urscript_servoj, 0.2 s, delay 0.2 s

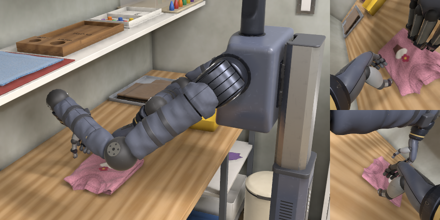R joints 57 -15 -87 91 16 -98 84, 395 228 96, 6 5 -100, 98 20 7, 46, tips 15 16 124, 21 77 125, 4 77 125, -13 78 122, -28 80 109. L joints 47 29 -32 77 70 -98 -68, 563 215 83, 2 19 -98, 8 98 19, 46, tips 15 -16 124, 21 -77 125, 4 -77 126, -13 -78 122, -28 -80 109. Torso joints 722. Base. Camera -294 1288 798, 41 -83 -39, -90 -44 -2
servoj([0.9933, -0.2655, -1.5226, 1.5947, 0.2820, -1.7061, 1.4735]) # right
rq_move(134) # right
set_thumb([0.015, 0.016, 0.124]) # right
set_index([0.021, 0.077, 0.125]) # right
set_middle([0.004, 0.077, 0.125]) # right
set_ring([-0.013, 0.078, 0.122]) # right
set_little([-0.028, 0.080, 0.109]) # right
servoj([0.8248, 0.5022, -0.5617, 1.3394, 1.2159, -1.7179, -1.1823]) # left
rq_move(133) # left
set_thumb([0.015, -0.016, 0.124]) # left
set_index([0.021, -0.077, 0.125]) # left
set_middle([0.004, -0.077, 0.126]) # left
set_ring([-0.013, -0.078, 0.122]) # left
set_little([-0.028, -0.080, 0.109]) # left
set_torso([0.722])
set_base([0.000, 0.000, 0.0000])

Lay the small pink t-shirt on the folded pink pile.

servoj([1.0649, -0.2726, -1.5493, 1.5839, 0.4198, -1.8935, 1.7445]) # right
set_little([-0.028, 0.080, 0.110]) # right
servoj([0.8329, 0.4493, -0.5854, 1.3490, 1.2036, -1.7150, -1.1461]) # left
set_thumb([0.015, -0.017, 0.124]) # left
set_little([-0.028, -0.079, 0.109]) # left
set_base([0.000, 0.000, -0.0001])
